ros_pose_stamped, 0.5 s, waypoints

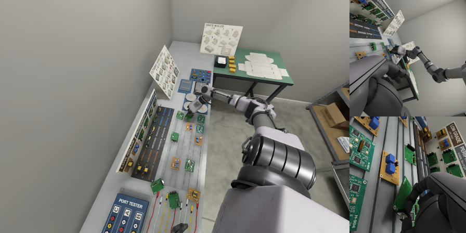R 378 -574 38, 39 -7 -92, 20 98 1, 2, tips 16 34 108, 22 56 109, 5 45 63, -12 43 56, -28 39 51. L 66 53 235, -60 -77 22, -75 64 19, 96, tips 15 12 123, 26 -105 124, 5 -106 125, -16 -106 122, -40 -102 103. Base. Head -57 57. Camera 198 -59 805, 29 -46 -84, -84 -54 0
right_pose: {position: {x: 0.3785, y: -0.5744, z: 0.0384}, orientation: {x: 0.099, y: 0.974, z: -0.016, w: 0.201}}
right_gripper: {position: 0.0017}
right_thumb: {thumb_x: 0.0155, thumb_y: 0.0335, thumb_z: 0.1084}
right_index: {index_x: 0.0217, index_y: 0.0558, index_z: 0.1094}
right_middle: {middle_x: 0.0050, middle_y: 0.0446, middle_z: 0.0629}
right_ring: {ring_x: -0.0117, ring_y: 0.0426, ring_z: 0.0560}
right_little: {little_x: -0.0276, little_y: 0.0395, little_z: 0.0515}
left_pose: {position: {x: 0.0655, y: 0.0531, z: 0.2348}, orientation: {x: 0.326, y: -0.533, z: 0.272, w: 0.732}}
left_gripper: {position: 0.0960}
left_thumb: {thumb_x: 0.0151, thumb_y: 0.0120, thumb_z: 0.1231}
left_index: {index_x: 0.0259, index_y: -0.1054, index_z: 0.1244}
left_middle: {middle_x: 0.0050, middle_y: -0.1062, middle_z: 0.1253}
left_ring: {ring_x: -0.0161, ring_y: -0.1064, ring_z: 0.1217}
left_little: {little_x: -0.0397, little_y: -0.1020, little_z: 0.1032}
base: {forward: 0.0000, left: 0.0000, turn_left: 0.000}
head: {pan: -0.999, tilt: 0.999}

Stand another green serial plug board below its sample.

right_pose: {position: {x: 0.3888, y: -0.5188, z: 0.0570}, orientation: {x: 0.361, y: 0.929, z: -0.071, w: 0.035}}
right_gripper: {position: 0.0003}
right_thumb: {thumb_x: 0.0172, thumb_y: 0.0426, thumb_z: 0.1043}
right_index: {index_x: 0.0207, index_y: 0.0468, index_z: 0.1045}
right_middle: {middle_x: 0.0050, middle_y: 0.0447, middle_z: 0.0627}
right_ring: {ring_x: -0.0116, ring_y: 0.0429, ring_z: 0.0560}
right_little: {little_x: -0.0275, little_y: 0.0401, little_z: 0.0507}
left_thumb: {thumb_x: 0.0150, thumb_y: 0.0119, thumb_z: 0.1231}
base: {forward: -0.0001, left: 0.0001, turn_left: 0.000}
